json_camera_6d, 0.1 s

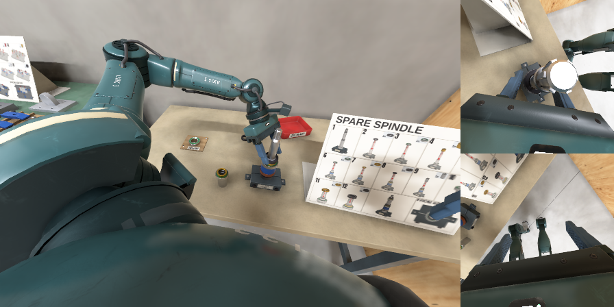R 365 120 205, 0 69 72, 69 52 -50, 110. L 135 6 501, 38 87 32, -73 49 -47, 57. Base. Head 46 46. Camera 505, 0 -69 -72
{"right": {"position": [0.365, 0.120, 0.205], "rotation": [0.721, -0.500, 0.480, 0.693, 0.520, -0.499], "gripper": 0.110}, "left": {"position": [0.135, 0.006, 0.501], "rotation": [0.568, 0.054, -0.821, -0.730, 0.493, -0.473], "gripper": 0.057}, "base": [0.000, 0.000, 0.000], "head": [0.804, 0.803]}

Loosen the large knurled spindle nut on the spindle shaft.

{"right": {"position": [0.365, 0.120, 0.205], "rotation": [0.721, -0.499, 0.481, 0.693, 0.520, -0.499], "gripper": 0.110}, "left": {"position": [0.135, 0.006, 0.500], "rotation": [0.216, 0.195, -0.957, -0.965, 0.189, -0.179], "gripper": 0.057}, "base": [0.000, 0.000, 0.000], "head": [0.803, 0.803]}
